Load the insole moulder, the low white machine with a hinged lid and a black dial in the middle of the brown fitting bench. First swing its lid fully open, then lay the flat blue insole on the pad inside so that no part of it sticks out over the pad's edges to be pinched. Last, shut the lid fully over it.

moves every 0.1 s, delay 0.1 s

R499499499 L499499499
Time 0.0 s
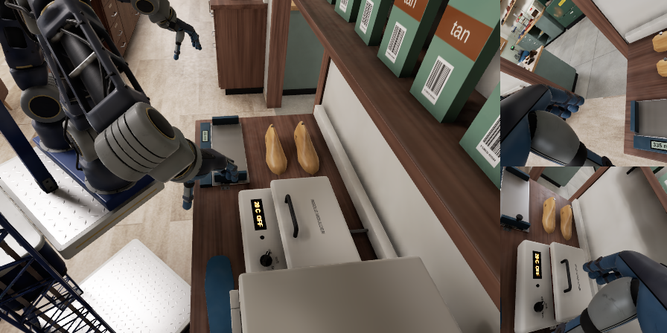C545 R480608344500600500562500578081t513490603i518589604m503590605r489590602e419539384 L448611495500600500438500421081t513510603i518411604m503411605r489410602e358535451

hold
Ri501500500r500491501
Rm501500500r500464495
Ri502500500m502500500r502447472
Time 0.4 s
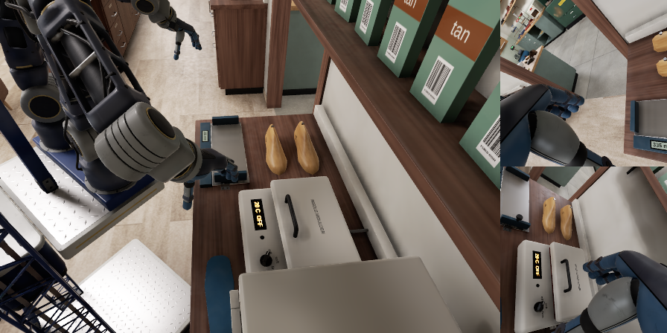C545 R480608344500600500562500578081t513490603i518589604m503590605r489588603e419539384 L448611495500600500438500421081t513510603i518411604m503411605r489410602e358535451

Rr502458456
Rr502482465
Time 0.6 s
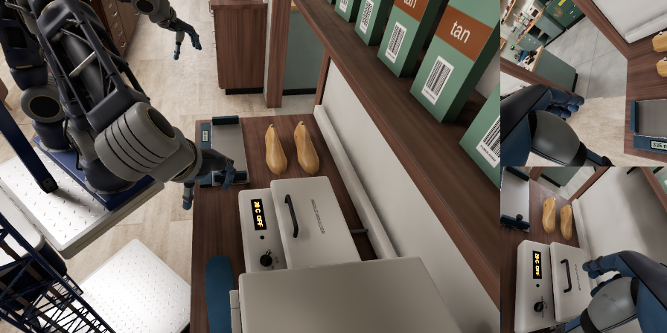C545 R480608344500600500562500578081t513490603i519589604m504590605r489551595e419539384 L448611495500600500438500421081t513510603i518411604m503411605r489410602e358535451

Rr501497483
Rr500499494
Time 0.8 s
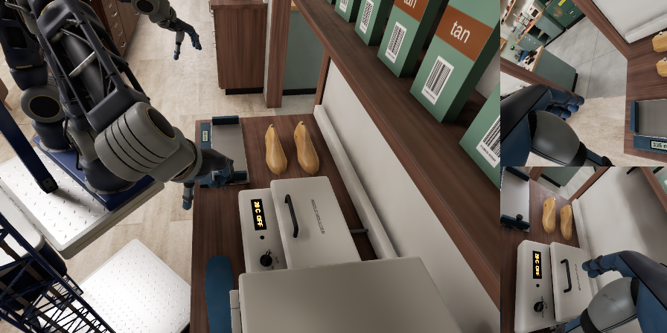C545 R480608344500600500562500578081t513490603i520589604m505590605r491533563e419539384 L448611495500600500438500421081t513510603i518411604m503411605r489410602e358535451

Rt500501500i500499500m500499500r500500495
R501503502501501499500t500512501i500485501m500488500
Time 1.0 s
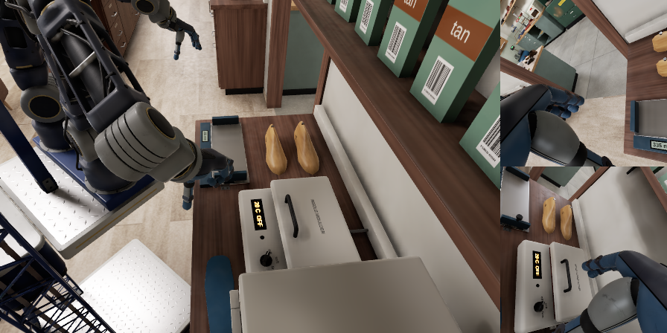C545 R480608344500600500562500578081t513489603i520589604m505590605r492533559e419539384 L448611495500600500438500421081t513510603i518411604m503411605r489410602e358535451

R504508505501503498500t500512501
R511516511502507496500t500514501i500488500m500488500
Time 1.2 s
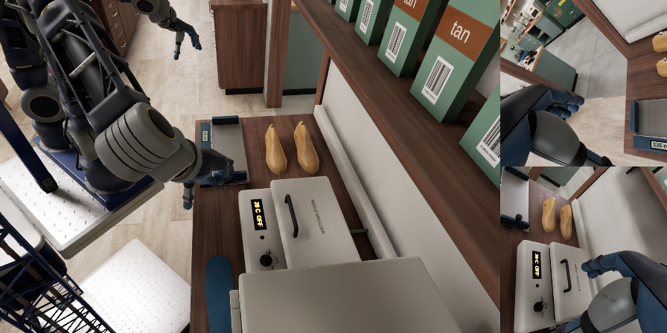C545 R480609345500600500563499578079t513493604i520584605m505586605r491533556e419539384 L448611495500600500438500421081t513510603i518411604m503411605r489410602e358535451

R517524517503510494500t500513500i500489500m500488500
R522530521504512492500t500512500i500489500m500488500
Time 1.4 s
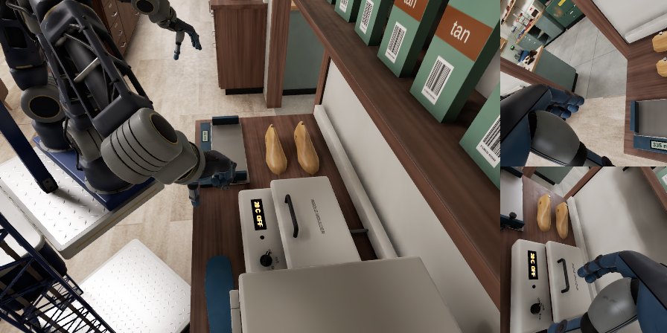C545 R483612347503600502566497575061t513502605i520574605m505577605r491533555e419539384 L448611495500600500438500421081t513510603i518411604m503411605r489410602e358535451

R524534524505514491500t500505500i500495500m500490500
R525535525505514491500t500504500i500496500m500495500
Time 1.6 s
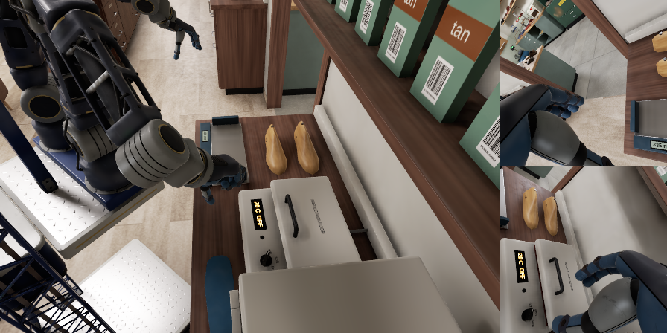C545 R488618352509600504572491569045t513510605i520567605m505569605r491533555e420539385 L448611495500600500438500421081t513510603i518411604m503411605r489410602e358535451

R525535525505514490500t500503500i500498500m500497500
R526535525505515490500t500500499i500499500m500499500
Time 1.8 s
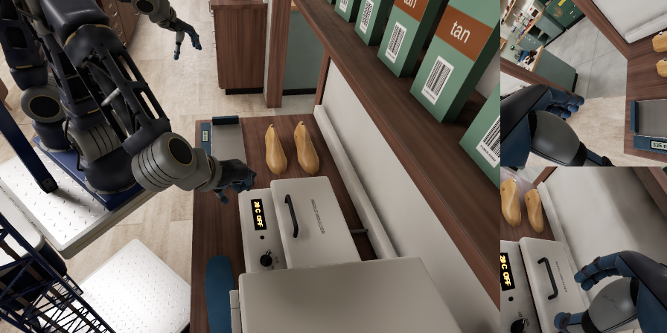C545 R494626358516598507578483560040t513512605i520565605m505565605r491533555e422539385 L448611495500600500438500421081t513510603i518411604m503411605r489410602e358535451

R525536524505515491500t500506499i500496499m500495499r500500499
R525536525505515491500t500501500i500499500m500499500r500501500
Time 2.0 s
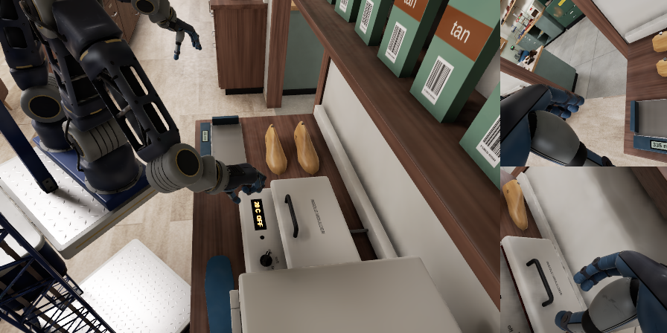C545 R500634363524597508583475550037t513514604i520563605m505564605r491533555e425541383 L448611495500600500438500421081t513510603i518411604m503411605r489410602e358535451

R525535525505515491500t500506500i500497500m500497500r500500499
R526535525505515491500t500499500i500502500m500502500r500500501
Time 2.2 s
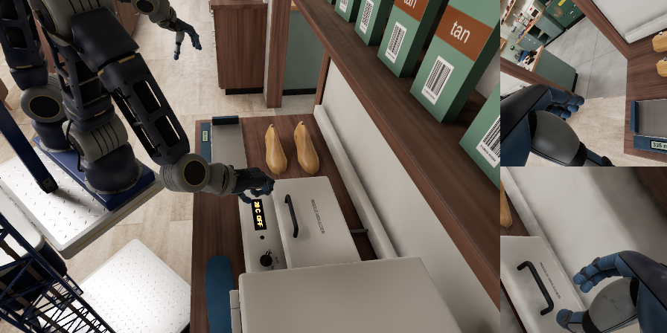C545 R506642369531595509586468540033t513516604i520561605m505561605r491534555e430543381 L448611495500600500438500421081t513510603i518411604m503411605r489410602e358535451

R526535525505515490500t500499500i500502500
R525535523504514491500e550527506
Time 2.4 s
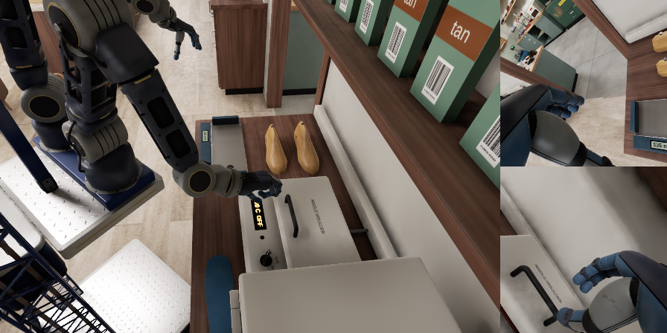C545 R512650375538592509588461529031t513518604i520561605m505561605r492534555e437546379 L448611495500600500438500421081t513510603i518411604m503411605r489410602e358535451

R525533519503512493500e555530522
R523529514502509495500e550530529
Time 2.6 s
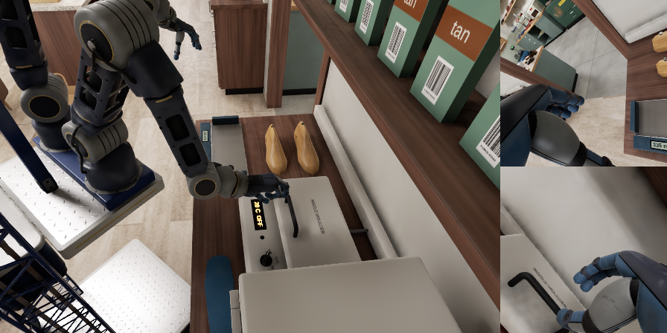C545 R517658380544589508587455518034t513516604i520563605m505563605r492534556e448552380 L448611495500600500438500421081t513510603i518411604m503411605r489410602e358535451

R521525509501505496500e540528527
R520521504e531525522
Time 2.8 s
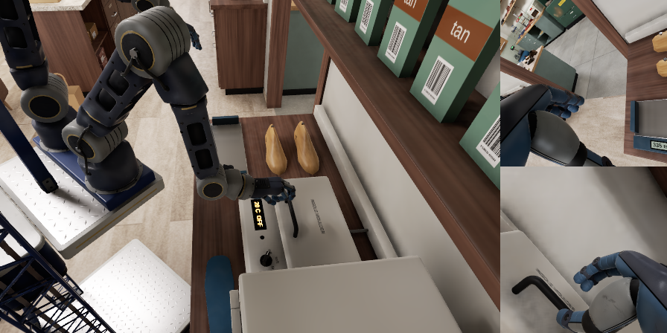C545 R523665383548588507587452512035t513516604i520563605m505563605r492534556e459559386 L448611495500600500438500421081t513510603i518411604m503411605r489410602e358535451

R518518502500501499500e525522518
R515515501e519518514
